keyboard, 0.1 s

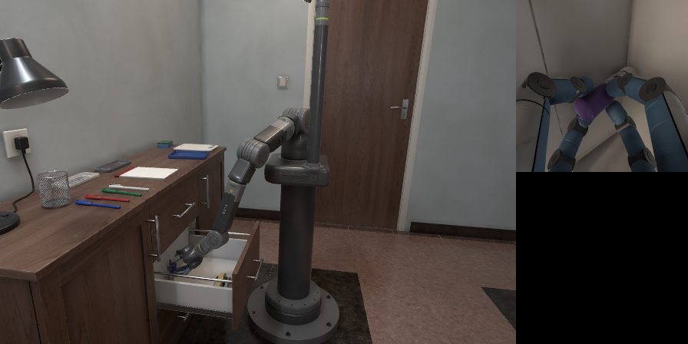R -339 749 1204, -75 64 14, 32 54 -78, 23, tips 0 -23 145, 18 -1 146, 1 17 145, -20 2 145. Camera 1164, 0 26 97, 100 -2 0

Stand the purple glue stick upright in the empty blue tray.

> d12 r8 s3 x15 index 0 1 0 ring 0 -1 1
